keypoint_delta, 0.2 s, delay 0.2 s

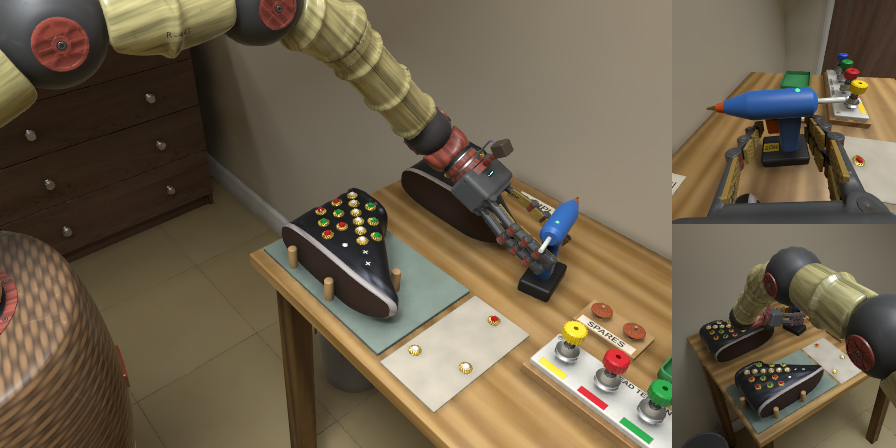R 348 613 702, 70 46 -55, -62 0 -78, 66. Camera 694, 0 63 78, 100 0 0

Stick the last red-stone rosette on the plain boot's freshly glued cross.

R464476527474502470524501532
